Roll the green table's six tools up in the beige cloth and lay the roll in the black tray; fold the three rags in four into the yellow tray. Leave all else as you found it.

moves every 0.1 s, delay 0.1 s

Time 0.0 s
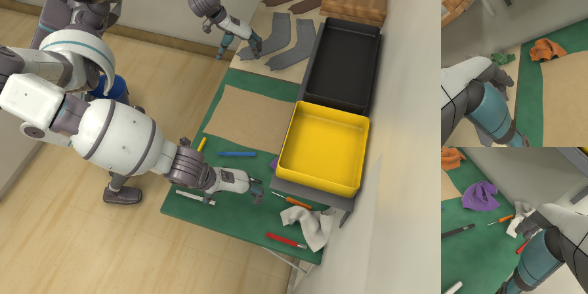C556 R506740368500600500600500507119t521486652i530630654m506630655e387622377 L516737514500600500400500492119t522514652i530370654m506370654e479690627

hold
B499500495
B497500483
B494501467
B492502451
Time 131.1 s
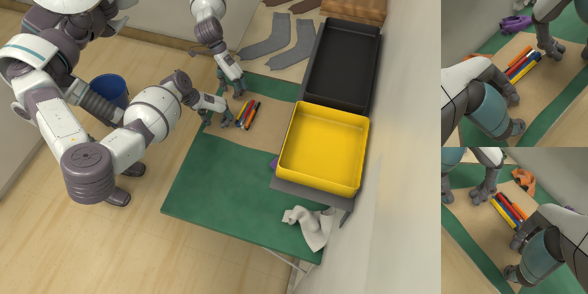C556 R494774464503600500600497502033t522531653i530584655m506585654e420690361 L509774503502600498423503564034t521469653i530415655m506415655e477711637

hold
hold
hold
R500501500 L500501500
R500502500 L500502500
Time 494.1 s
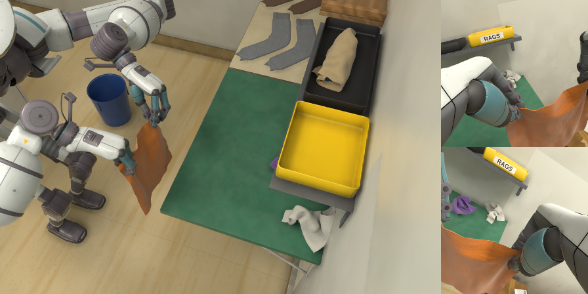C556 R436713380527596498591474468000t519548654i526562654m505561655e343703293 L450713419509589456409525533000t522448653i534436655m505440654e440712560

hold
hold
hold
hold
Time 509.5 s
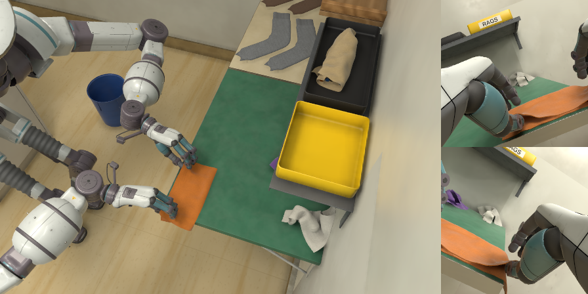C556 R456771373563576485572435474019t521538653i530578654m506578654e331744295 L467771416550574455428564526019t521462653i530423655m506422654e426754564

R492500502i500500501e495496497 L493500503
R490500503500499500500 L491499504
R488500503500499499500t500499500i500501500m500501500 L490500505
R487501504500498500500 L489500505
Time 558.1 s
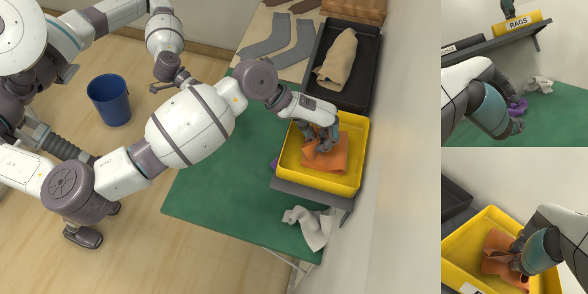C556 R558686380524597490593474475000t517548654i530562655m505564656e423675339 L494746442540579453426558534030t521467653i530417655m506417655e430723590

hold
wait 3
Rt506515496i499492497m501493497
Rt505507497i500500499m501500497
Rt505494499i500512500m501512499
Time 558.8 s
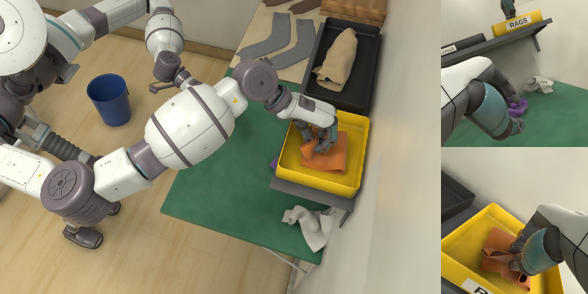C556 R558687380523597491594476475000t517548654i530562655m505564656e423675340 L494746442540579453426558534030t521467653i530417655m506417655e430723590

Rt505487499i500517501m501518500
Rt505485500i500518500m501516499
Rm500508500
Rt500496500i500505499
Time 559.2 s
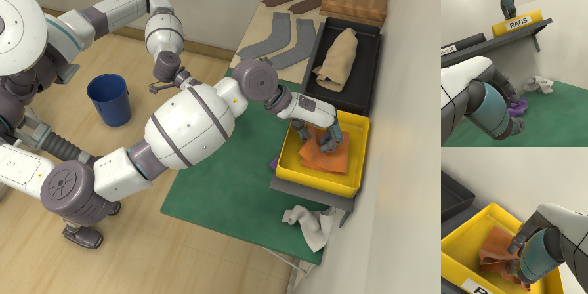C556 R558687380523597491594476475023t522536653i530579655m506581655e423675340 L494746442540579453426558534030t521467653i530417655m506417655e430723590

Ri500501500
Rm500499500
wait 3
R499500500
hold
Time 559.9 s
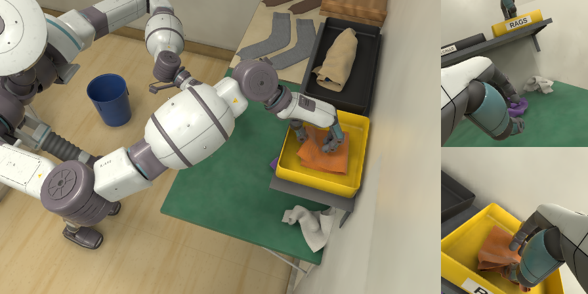C556 R558687380523597491594476475027t522534653i530581655m506581655e423675339 L494746442540579453426558534030t521467653i530417655m506417655e430723590

R499500500
hold
R499500501
R499500501500500501500
R498500501500500502500
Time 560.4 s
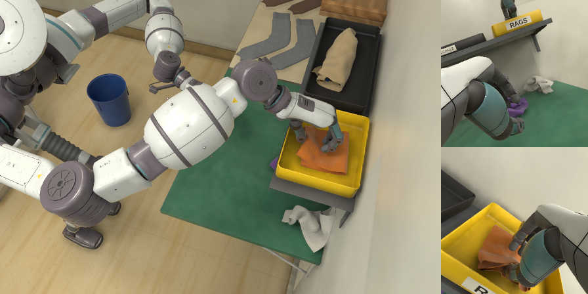C556 R558687380522597491594476475027t522534653i530581655m506581655e423675339 L494746442540579453426558534030t521467653i530417655m506417655e430723590

R497500501501500504500
R497499501501500506500
R497499501502500506500
R497499501502500506500
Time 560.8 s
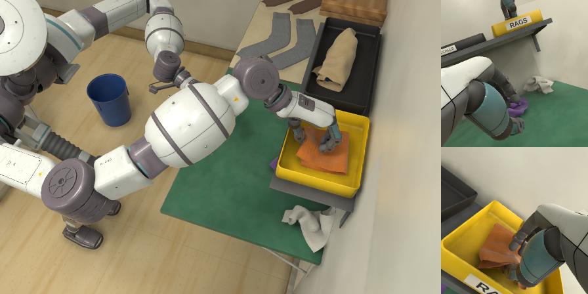C556 R556686381516598492595482475026t522534653i530581655m506581655e424674342 L494746442540579453426558534030t521467653i530417655m506417655e430723590

R498499500501500505500
R498498501501500505500
R498498501501500504500
R499497501501500503500
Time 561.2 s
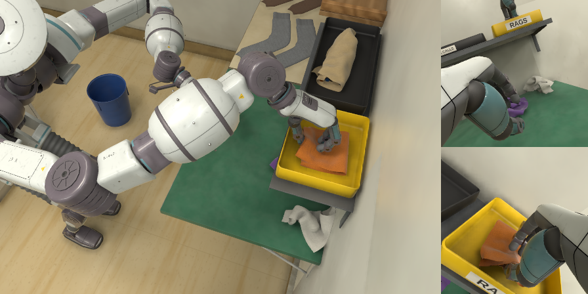C556 R555686381509599494596490475026t522534653i530581655m506581655e426673345 L494746442540579453426558534030t521467653i530417655m506417655e430723590

R499496500500500502500
R499495500500500502500
R499494500500500502500
R500493501501500502500
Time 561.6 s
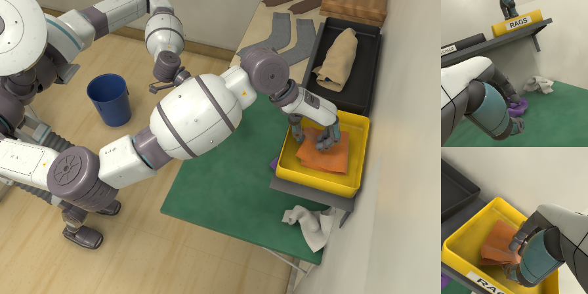C556 R554684381506600495596493475026t522534653i530581655m506581655e426671348 L494746442540579453426558534030t521467653i530417655m506417655e430723590

R500493501501500502500
R499492500500500502500
R499492500
R498491501
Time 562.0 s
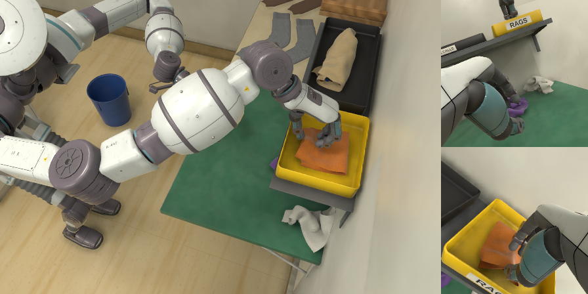C556 R554681381503600496597496475026t522534653i530581655m506581655e427669351 L494746442540579453426558534030t521467653i530417655m506417655e430723590

R497491501
R495489501500500499500
R494488502500501497500e495493493
R493487503500501496500e492491490
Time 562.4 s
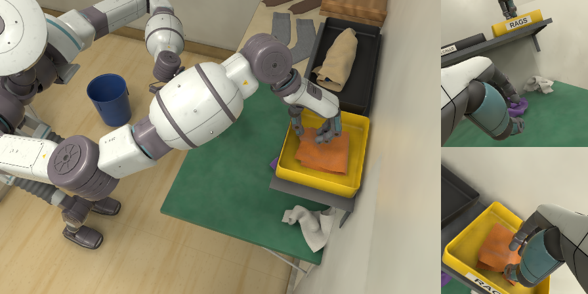C556 R552677382504600495597495475026t522534653i530581655m506581655e426667350 L494746442540579453426558534030t521467653i530417655m506417655e430723590

R492486503500501496500e492492490
R491485503500501496500
R491485503500501495500
R492487504500501495500
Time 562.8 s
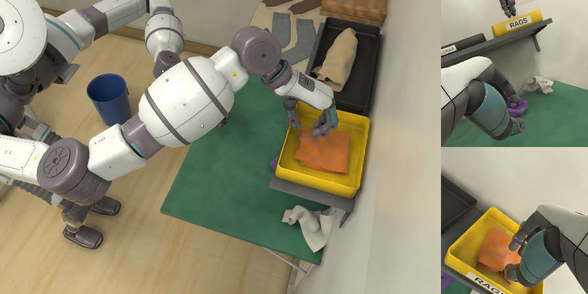C556 R549671383510599495596489473026t522534653i530581655m506581655e422664345 L494746442540579453426558534030t521467653i530417655m506417655e430723590

R493489502500501496500
R494491502501500497500
R495494502500500498500
R497496501
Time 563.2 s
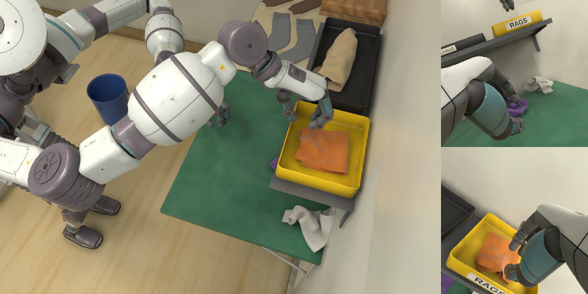C556 R547667384516599495595483472026t522534653i530581655m506581655e420663342 L494746442540579453426558534030t521467653i530417655m506417655e430723590

R499498501500500499500
hold
hold
hold
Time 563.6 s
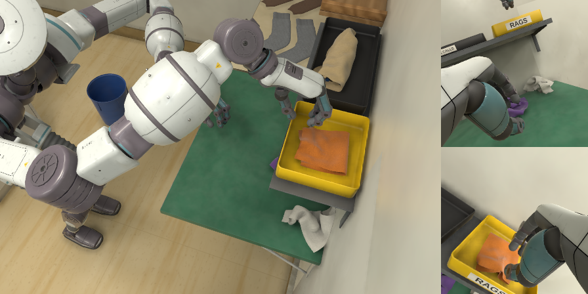C556 R546666385517598495594482472026t522534653i530581655m506581655e420663341 L494746442540579453426558534030t521467653i530417655m506417655e430723590

R497500501t500499501i500501500m500501500 L503500500501501500500t501501500m500499500
R493500502i500502500m500502500 L507499500i500499500
R488501503500500499500t500499500 L509499500501502501500t500502500
R483501504501500498500t500499500 L510500500502502501500t500501500m500499500
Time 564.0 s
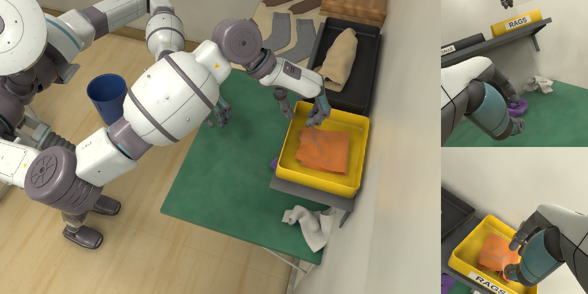C556 R544666385517598495594482472029t521533654i530583655m506582655e419664339 L496746442539579453426557535031t521468653i530416655m506416655e431723590

R477501505501499497500t500498500i500501500m500502500 L511500500502502501500t500502500i500498500m500498500
R474502505501499497500t500499500m500501500e485503476 L512500500502502502500t500501500m500499500
R471503506501499497500t500498500i500502500m500502500e484502476 L513500501503502502500t500502500m500498500
R470502507501499497500t500499500i500501500m500501500e484503477 L513499501503503501500t500501500m500499500
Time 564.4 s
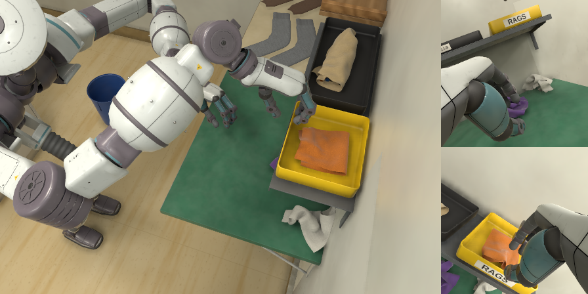C556 R535667387522597496594478473031t521532653i530584655m506584655e413665330 L500746442536582455426554539035t521469653i530414655m506414655e432721589

R470503507502498496500t500498500i500502500m500502500e485506477 L514500501503503501500t500502500i500498500m500498500
R470503507502498496500t500499500i500501500m500501500e484505478 L515499500502503501500t500501500i500499500m500499500
R472504505502498497500t500497500i500502500m500502500 L516499500502503502500t500502500i500498500m500498500
R474504505501499498500t500499500i500501500m500501500 L516499500503503502500m500499500
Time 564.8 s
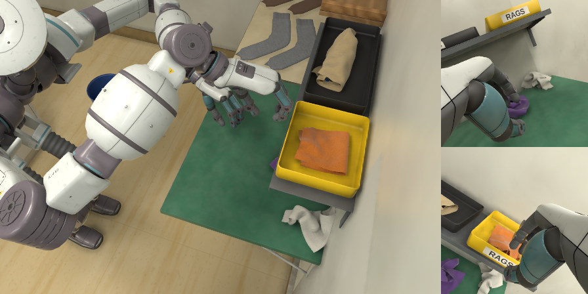C556 R523668390529596498593472475035t521531653i530586655m506586655e406667320 L506746442532584456427551545038t521471653i530413655m506413655e434720588

R478504504501499498500t500497500i500502500m500502500 L516499500503503501500t500502500i500498500m500498500
R482504503501498498500t500499500i500501500m500501500 L516500500503503501500m500499500
R485506500502498498500t500498500i500502500m500502500 L517500501503503502500t500502500i500498499m500498500
R487509499502498498500i500501500m500501500 L518499500503503502500i500499499m500499500
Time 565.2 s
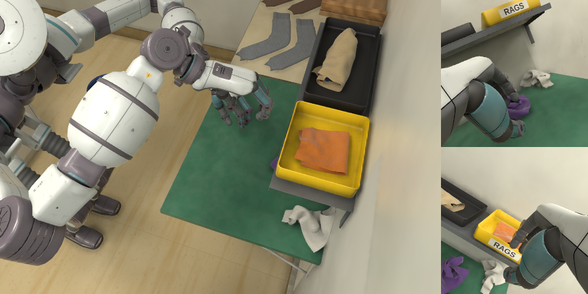C556 R514670392532595500592469476038t521529653i530587655m506588655e402670314 L513746442528587459428548550041t521472653i530411655m506411655e437719585

R489514499503498498500t500498500i500501500m500501500e489511485 L518499500503503502500t500502500i500498500m500499500
R490517499503497498500e489512485 L518500500504503501500m500499500
R489521498503497499500i500501500m500501500e488517483 L518500500504503501500t501502500m500498500
R489523497504496499500e488520483 L517499500503503502500i500499500e509493492
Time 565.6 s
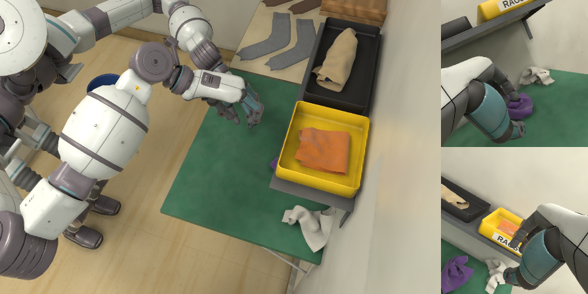C556 R510675392536593505592466478041t521527653i530589655m506589655e398675308 L520746443525589462429543556045t521474653i530409655m505410655e441717582

R490527496504496498500t501499500i500501500e487523482 L517500500503503502500t500502500i500499500e509493492
R490528496504496498500e486524482 L518499500503503501500
R489532496505496499500i500501500m500501500e485524483 L517501500503503502500t500502500i500498500m500499500
R490532496505496499500t500499500 L517499500503503502500i500499500
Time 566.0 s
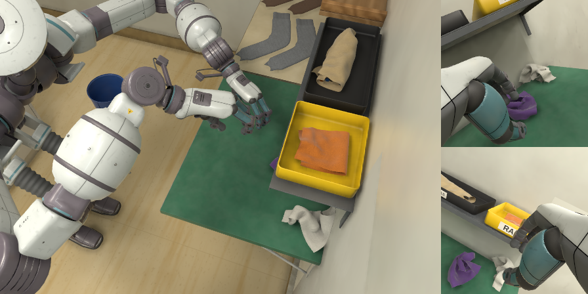C556 R505687391538592512592465481043t521526653i530590655m506589655e392685301 L527746443520591465431539561048t521476653i530408655m505408655e444714579

R491532496505496498500t500499500i500501500m500501500 L516500500503503502500t500502500i500498500m500498500
R491532496505496498500 L516499500503503501500
R492532495505496499500t500499500i500501500m500501500 L516500500503503501500t500502500i500498500m500498500
R492531496505496499500e482521487 L516500500503503501500
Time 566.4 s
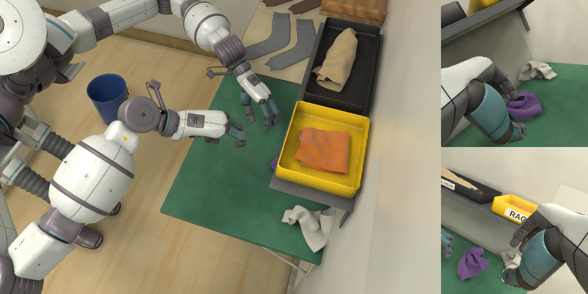C556 R501700390539590520592464484044t521526653i530591655m506590655e385697295 L534746443516593468433534566051t521478653i530406655m505406655e448714574

R493530496504497499500t500499500i500501500 L515500501503503501500t500502500i500498500m500498500
R493528496504497499500 L513499500503503501500i500499500
R494526497504497499500t500498500i500501500m500501500 L512500500503502502500t500502500i500498500m500498500
R496523496503497499500t500499500 L512500500502502501500i500499500
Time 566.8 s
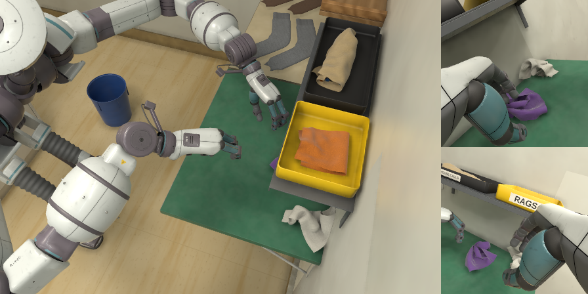C556 R498712388539588527592463486046t521525653i530591655m506591655e379705291 L539746443513595471435530570055t521479653i530404655m505404655e452713570

R496520498503497499500t500499500i500501500 L512499500502502501500t500502500i500498500
R497516498m500501499 L511500501502502501500
R498510499502499500500t500499500 L510499500502502501500t500502500m500498500
R499507499501499500500e496501498 L508500500
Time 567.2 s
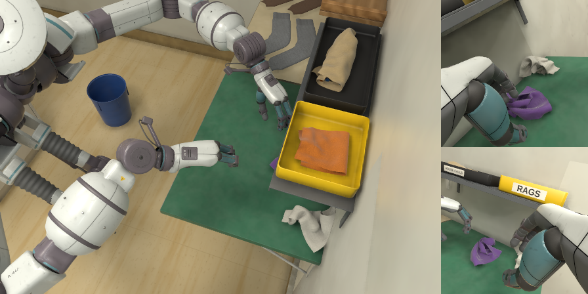C556 R497720387540586532592463487048t521524653i530592655m506592655e375710289 L544746443510596474437527573058t521481653i530403655m505403655e454713567

Rm500501500 L505500500
hold
hold
hold
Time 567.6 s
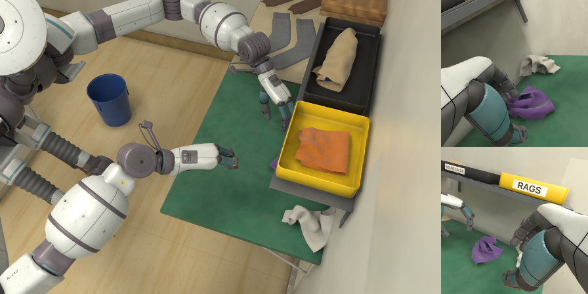C556 R497721387539586533592462488049t521523653i530593655m506593654e375710288 L546746443510596474437526573060t521482653i530403655m505401655e455713566

L501501500500501499500t500499500m501501500
L503503499i500501500m501502500
L506506498498502497500
L509508497497503496500t500498501i500502500m500502500
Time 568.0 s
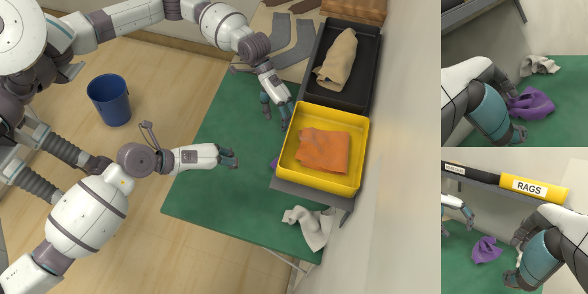C556 R497721387539586532592463488049t521523653i530593655m506593654e375710288 L547747443511596474438527574059t521482653i530403655m506403655e455714565

L511511497497504495500t501497500i500502499m500501499e501507498
L512512496496505494500t500499500i500502500m500502500e502509496
L514513495496505493500t500498500i500502500e502513495
L515513494496505493500t500495500i500504500m500502500e503514493
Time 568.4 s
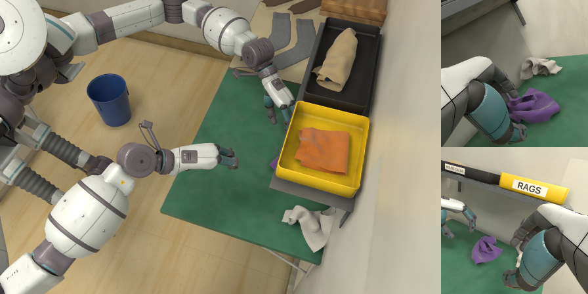C556 R497721387539586532592463488049t521523653i530593655m506593654e375710288 L551751441517593468446535576054t521479653i530405654m506404654e456718564

R500501500 L515513494496505494500t500499500i500501500m500501500e504514492
L515511495496505495500t500495499i500503499m500502499
L515509495497505496500t500501500i500499500m500501500
L514508494498504498500
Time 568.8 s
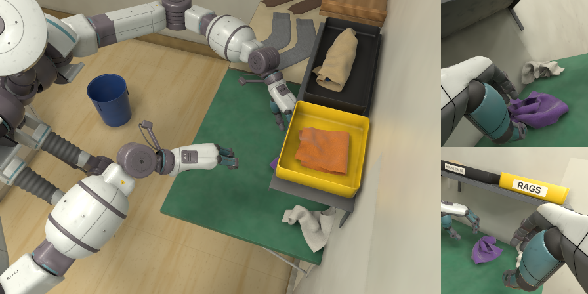C556 R497721387539586532592463488049t521523653i530593655m506593654e375710288 L558756439521590462455543578048t521476653i530408654m506406654e458725560

L513506494499503499500
L513505493499503499500t500501500
L514504492499503499500
L514504490499503500500
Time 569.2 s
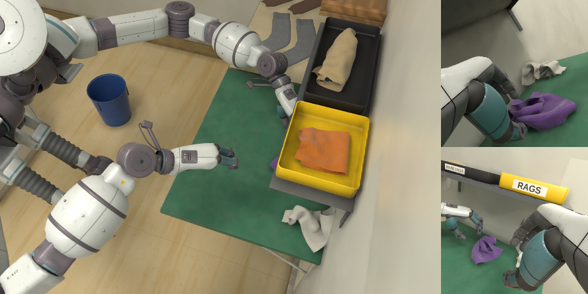C556 R497721387539586532592463488049t521523653i530593655m506593654e375710288 L564758436521589459460546579050t521477653i530407654m506407654e461729553

L513504489500503500500
L513502488500503499500
L513502488500502499500t500499500i500501500m500501500e509502480
L512502489500502500500e508501481
